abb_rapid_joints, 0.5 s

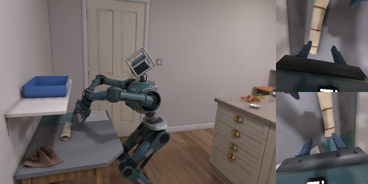R joints 102 31 -104 102 73 -67 -13, 537 -85 856, 45 9 -89, 90 -4 44, 66. L joints 108 21 -113 95 81 -60 -15, 547 40 856, 43 -10 -90, -90 4 -44, 66. Torso joints 265. Base. Camera 565 1432 1426, -32 -92 -24, -95 32 4
T_ROB_R: MoveAbsJ [101.7,31.2,-104.3,102.3,73.3,-67.0,-12.7], vmax, fine, tool0;
T_ROB_R: g_MoveTo 66.3;
T_ROB_L: MoveAbsJ [107.8,21.0,-112.6,95.3,80.7,-59.9,-14.7], vmax, fine, tool0;
T_ROB_L: g_MoveTo 66.0;
Set_torso [265.5];
Set_base [0.0,0.0,0.0];

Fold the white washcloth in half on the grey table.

Set_base [0.0,-71.0,0.0];
